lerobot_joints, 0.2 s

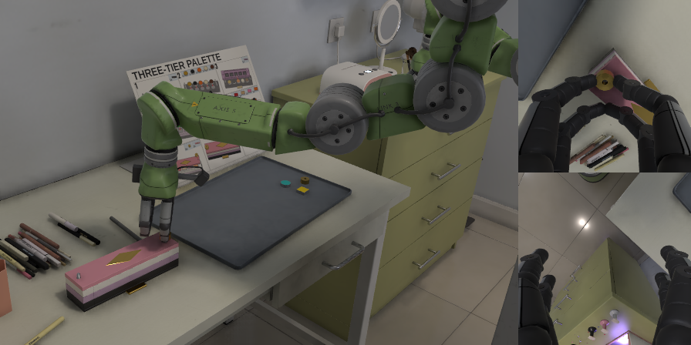R joints 10 -38 94 51 128 137 65, 436 -259 203, 0 0 -100, 60 80 0, 126, tips 18 -74 147, 18 74 147, -18 74 147, -18 -74 147. L joints 36 -2 56 36 32 -105 -39, 462 482 72, 4 5 -100, -81 59 0, 16, tips 19 16 146, 18 -16 147, -18 -5 142, -18 7 142. Torso joints 757. Base. Camera -418 964 695, 69 -57 -44, -61 -79 6
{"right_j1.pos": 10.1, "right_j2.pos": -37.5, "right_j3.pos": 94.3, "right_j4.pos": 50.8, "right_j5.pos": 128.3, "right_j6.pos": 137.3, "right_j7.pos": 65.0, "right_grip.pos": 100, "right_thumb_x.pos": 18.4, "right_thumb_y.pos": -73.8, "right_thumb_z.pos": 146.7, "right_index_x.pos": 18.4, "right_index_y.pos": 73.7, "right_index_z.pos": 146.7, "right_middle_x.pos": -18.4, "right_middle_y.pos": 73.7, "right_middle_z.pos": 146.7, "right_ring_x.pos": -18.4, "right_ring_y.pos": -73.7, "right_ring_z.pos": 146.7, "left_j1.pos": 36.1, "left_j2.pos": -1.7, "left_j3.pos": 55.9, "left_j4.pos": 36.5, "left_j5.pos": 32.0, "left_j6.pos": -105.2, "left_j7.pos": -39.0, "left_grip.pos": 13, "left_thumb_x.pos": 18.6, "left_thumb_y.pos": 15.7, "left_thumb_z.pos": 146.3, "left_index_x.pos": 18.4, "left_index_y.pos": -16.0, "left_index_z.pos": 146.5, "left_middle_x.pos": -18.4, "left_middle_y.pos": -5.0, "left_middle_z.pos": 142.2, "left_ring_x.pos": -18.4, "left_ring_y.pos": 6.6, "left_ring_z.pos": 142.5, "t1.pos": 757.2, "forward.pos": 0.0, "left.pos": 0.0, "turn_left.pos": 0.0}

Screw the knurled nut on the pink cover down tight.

{"right_j1.pos": 10.1, "right_j2.pos": -37.6, "right_j3.pos": 94.3, "right_j4.pos": 50.9, "right_j5.pos": 128.3, "right_j6.pos": 137.2, "right_j7.pos": 65.0, "right_grip.pos": 100, "right_thumb_x.pos": 18.4, "right_thumb_y.pos": -73.8, "right_thumb_z.pos": 146.7, "right_index_x.pos": 18.4, "right_index_y.pos": 73.6, "right_index_z.pos": 146.7, "right_middle_x.pos": -18.4, "right_middle_y.pos": 73.6, "right_middle_z.pos": 146.7, "right_ring_x.pos": -18.4, "right_ring_y.pos": -73.6, "right_ring_z.pos": 146.7, "left_j1.pos": 36.1, "left_j2.pos": -1.1, "left_j3.pos": 53.5, "left_j4.pos": 39.3, "left_j5.pos": 34.6, "left_j6.pos": -106.5, "left_j7.pos": -68.4, "left_grip.pos": 1, "left_thumb_x.pos": 18.7, "left_thumb_y.pos": 2.3, "left_thumb_z.pos": 141.0, "left_index_x.pos": 18.4, "left_index_y.pos": 5.2, "left_index_z.pos": 137.4, "left_middle_x.pos": -18.4, "left_middle_y.pos": 3.0, "left_middle_z.pos": 138.3, "left_ring_x.pos": -18.4, "left_ring_y.pos": -1.7, "left_ring_z.pos": 138.1, "t1.pos": 757.3, "forward.pos": -0.1, "left.pos": 0.0, "turn_left.pos": 0.0}
